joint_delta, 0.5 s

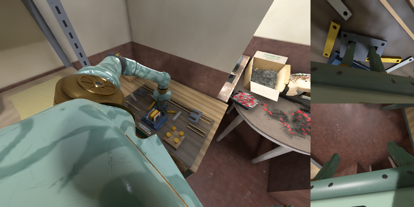R joints 66 47 -77 122 107 -114 110, 371 -187 976, 0 -1 -100, 0 100 -1, 110. L joints 60 71 -87 80 113 -74 -107, 382 485 852, -9 -12 -99, 72 -69 2, 31. Torso joints 402. Base. Head 60 48. Camera 86 69 1437, 34 58 -74, 86 -51 0

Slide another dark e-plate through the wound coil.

R500500500501500500500500 L559596529632523410647469 B500500500 E499500
